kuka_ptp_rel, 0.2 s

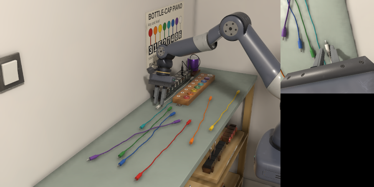R joints 7 51 60 20 73 -103, 624 10 849, 0 33 -94, 100 -1 -1, 21. Torso joints 398. Base. Camera 30 1211 1467, 46 -80 -40, -87 -49 -2

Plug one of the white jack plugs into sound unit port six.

PTP_REL {A1 -0.22, A2 0.59, A3 0.83, A4 0.18, A5 -1.40, A6 -0.32}
